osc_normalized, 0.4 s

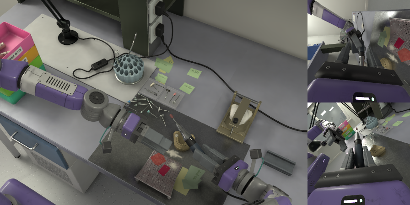R 473 -218 118, 22 97 -12, 87 -25 -43, 29. L 421 -126 152, 6 -96 -28, 15 28 -95, 50. Camera 55 -315 950, 49 30 -82, 50 -86 -1

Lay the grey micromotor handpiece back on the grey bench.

[0.127, -0.336, -0.128, -0.266, -0.280, 0.145, 0.97, -0.125, -0.026, 0.072, 0.002, -0.001, -0.185, -0.06]
